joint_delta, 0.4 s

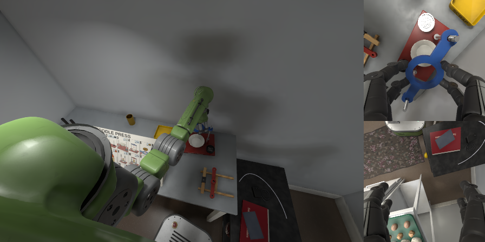R joints 71 -27 88 52 118 151 46, 206 -561 262, 0 0 -100, 100 1 0, 126, tips 18 -74 147, 18 74 147, -18 74 147, -18 -74 147. L joints -1 18 44 40 46 -128 -82, 606 189 196, 0 0 -100, 63 77 0, 55, tips 19 36 146, 18 -35 146, -18 -35 146, -18 37 146. Torso joints 836. Base. Head 28 50. Camera 101 35 878, 56 30 -77, 47 -88 0

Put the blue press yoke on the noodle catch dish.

R501500500500500500499500m500500500r500500500 L502517404502431622426485t500472492i500540486m500539486r500461487 B500500500 E499500
